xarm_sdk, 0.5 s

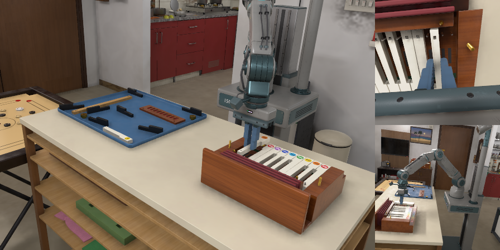R 577 304 108, 0 0 -100, -1 -100 0, 10. Base. Camera 1388 765 551, -69 -60 -39, -67 74 4
arm.set_servo_cartesian([577.0, 303.9, 108.4, -180.0, -0.3, -0.5])
arm.set_gripper_position(80)
base.move(0.0, 0.0, 0.0)

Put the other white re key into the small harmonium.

arm.set_servo_cartesian([576.0, 303.7, 94.4, -180.0, -0.3, -1.0])
arm.set_gripper_position(0)
